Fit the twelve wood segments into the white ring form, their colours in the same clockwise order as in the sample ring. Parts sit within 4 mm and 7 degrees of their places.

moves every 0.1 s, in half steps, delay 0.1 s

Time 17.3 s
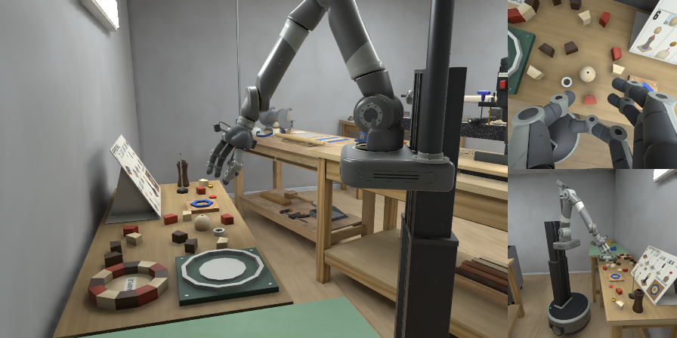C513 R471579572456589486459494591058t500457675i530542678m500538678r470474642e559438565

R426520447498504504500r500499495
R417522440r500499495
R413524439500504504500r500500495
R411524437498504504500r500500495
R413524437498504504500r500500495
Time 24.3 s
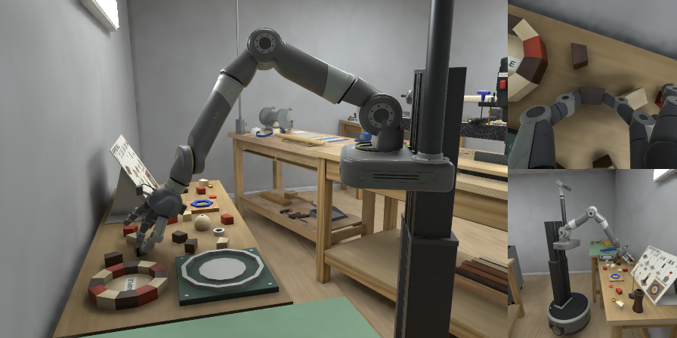C513 R417614518449584479454494588035t500469676i530617663m500527678r470617663e508479555

R515456488500502500500i500495504m500495499r500495504
R528442475500504500500r500496503
R548444457500508500500
R566456439500510500500i500498501r500498502
R575470432500512500500
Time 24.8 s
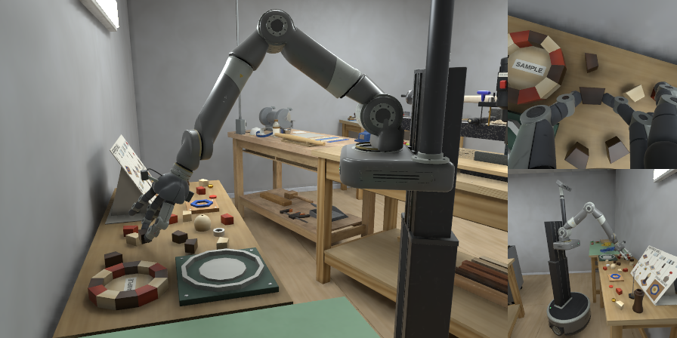C513 R427601508448583482459494591035t500469676i530611668m500527678r470611667e517465548

R577480430500512500500
R577488428502512500500
R579494428502512498500
R579500428500512498500r500501499e512488461
R577506430500512500500
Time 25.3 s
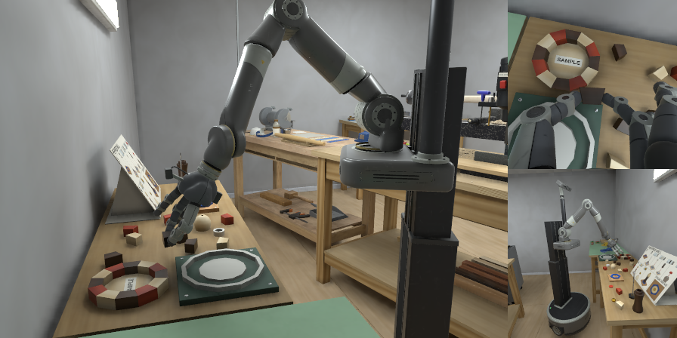C513 R449597489446584489470494595035t500469676i530610668m500527678r470610668e523458539

R568512439500510500500
R557518446500508500500r500499500
R535522466500506498500
R515522486
hold
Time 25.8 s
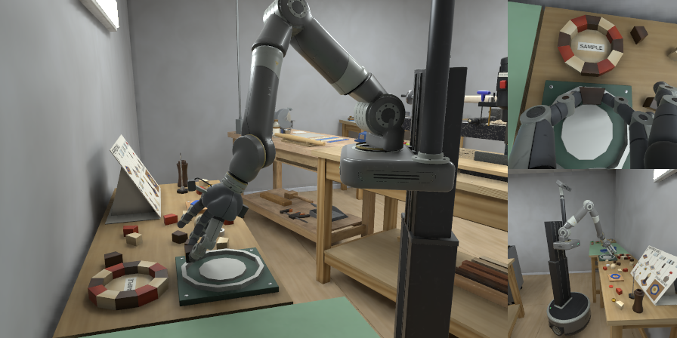C513 R461602477446584493477494597035t500469676i530610668m500527678r470609668e522461530

R500504500
R500500500
hold
hold
R500506502500502500500
R502512502
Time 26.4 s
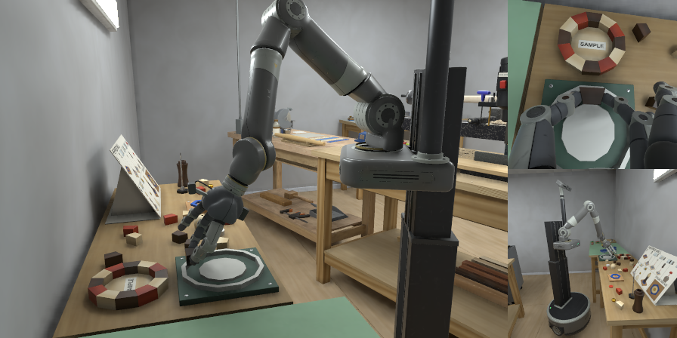C513 R461603477446584492477494597035t500469676i530610668m500527678r470610668e521462530

R502516502500502500500
R500514502
R500514500
R500514500
R500516500
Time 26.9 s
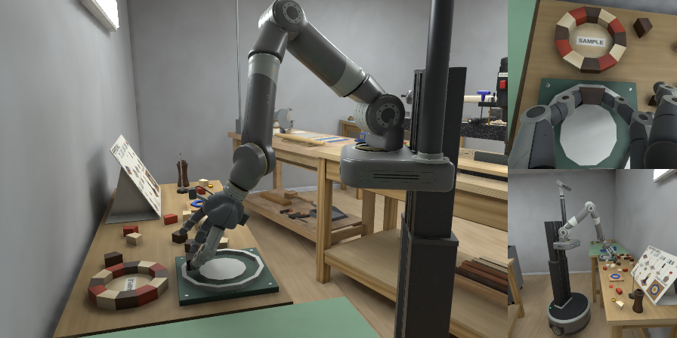C513 R462607477446584493478494597035t500469676i530610668m500527678r470610668e518465529

R500516500
R500516500
R500514500
R500508500
hold
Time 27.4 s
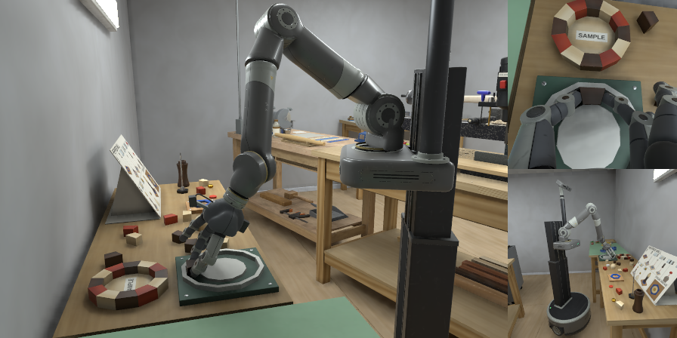C513 R461611477446584493478494597035t500469676i530610668m500527678r470610668e516468529

hold
Rm500496499
R500498500t500501500m500499500
R500496500t500499500m500501500
R502496500t500498500m500502500
R502496500t500496500m500503500
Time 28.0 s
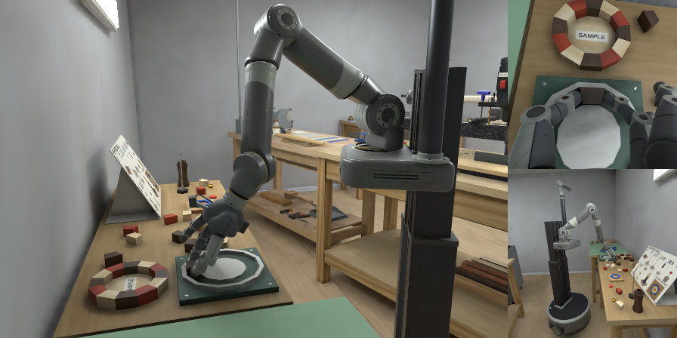C513 R462611477446584493478494597037t500468676i530610668m500528678r470610668e516467529

R500494500t500495500m500504500
R500484502t500488500i500507495m500513500r500507495
R501474510i500511492m500512500r500511493
R506464538500496500500i500512491r500511492e524466534
R509458567500494498500i500509493r500508493e534454555
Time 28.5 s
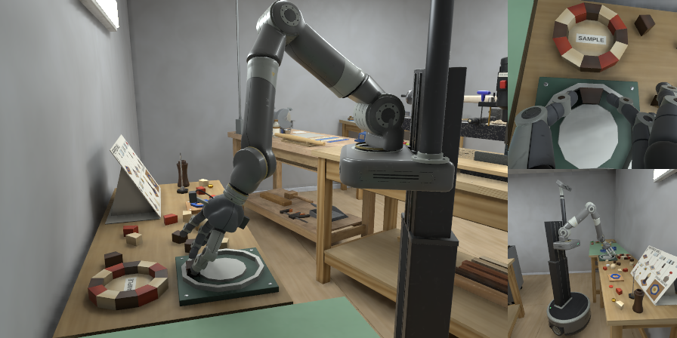C513 R462606479446584493478494597059t500458676i530617663m500540678r470618663e520462532

R510462595500492498500r500504496e539454570
R514474613502490496500i500503497m500501500r500503497e538460580
R516484619502488496500r500506495
R514488619502488496500
R515492621502490496500r500504497
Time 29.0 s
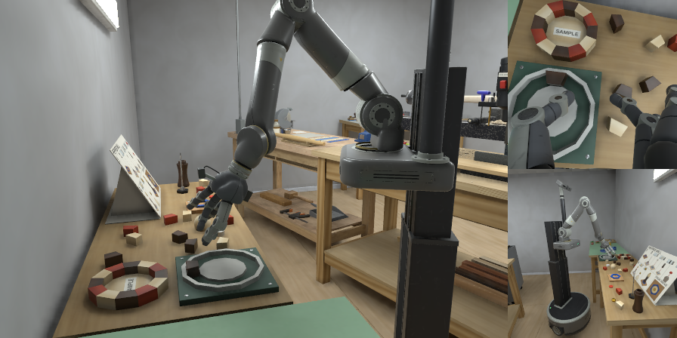C513 R465599504448585489470494595063t500456676i530624658m500542678r470619662e529453550

R514496619502490496500r500503497
R514498619502490496500
R515500621502490496500r500502498
R516504621502490496500
R516506621502490496500
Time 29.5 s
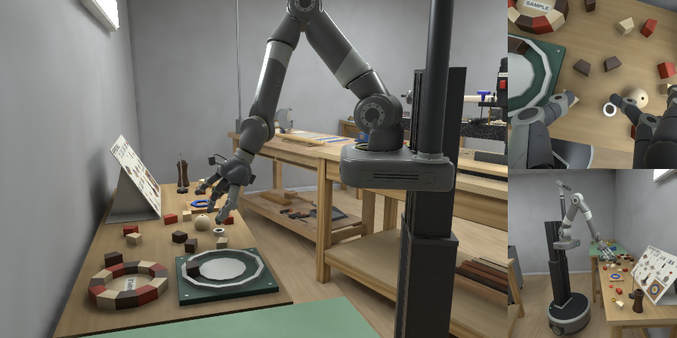C513 R470598541453587485459493591063t500456676i530624657m500542678r470624657e543450578

R514510619500490498500
R514516615500490498500
R513526605502490496500
R509532584502492498500
R505532548
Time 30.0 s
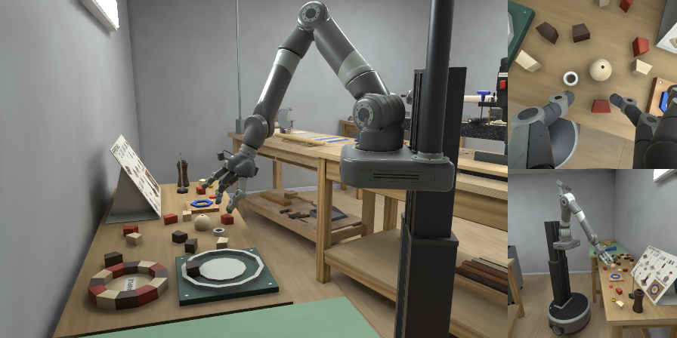C513 R474603571458589481449494586063t500456676i530624657m500542678r470624657e553458600

R502528520
R500516504502500500500
hold
hold
hold
